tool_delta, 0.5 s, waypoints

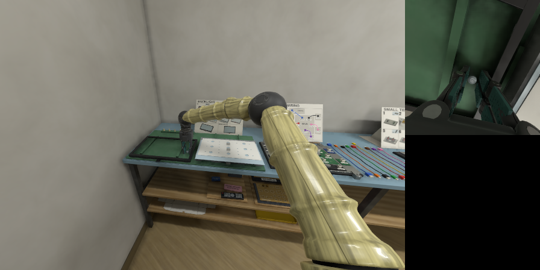R -103 513 768, 0 100 0, 99 0 -13, 24. Base. Head -8 27. Camera 544, 0 46 89, 100 0 0

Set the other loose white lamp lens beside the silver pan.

R500500500500500501484 B500500500
